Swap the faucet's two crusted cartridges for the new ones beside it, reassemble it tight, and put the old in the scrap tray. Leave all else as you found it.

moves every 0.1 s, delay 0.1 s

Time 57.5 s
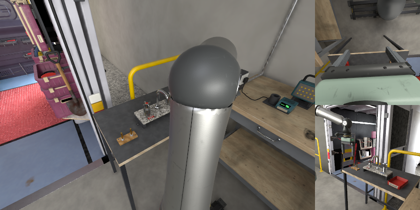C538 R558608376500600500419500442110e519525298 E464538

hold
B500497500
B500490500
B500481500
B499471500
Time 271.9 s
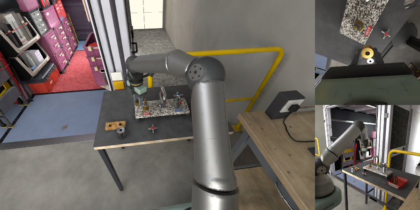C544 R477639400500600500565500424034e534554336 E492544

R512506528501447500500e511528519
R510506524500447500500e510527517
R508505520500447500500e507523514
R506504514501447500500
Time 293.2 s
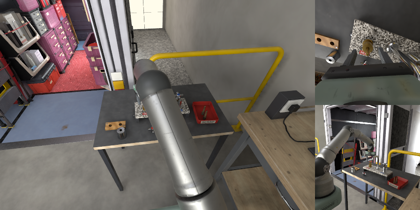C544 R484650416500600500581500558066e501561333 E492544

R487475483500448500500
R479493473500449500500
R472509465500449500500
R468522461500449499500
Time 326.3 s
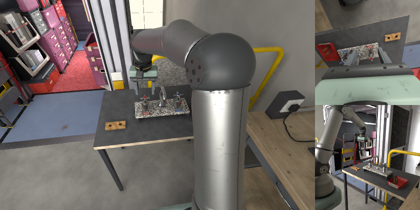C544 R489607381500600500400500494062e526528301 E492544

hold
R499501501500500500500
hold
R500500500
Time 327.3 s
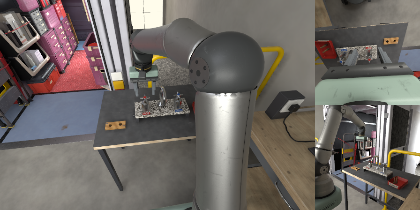C544 R489606379500600500401500488062e527527300 E492544

done
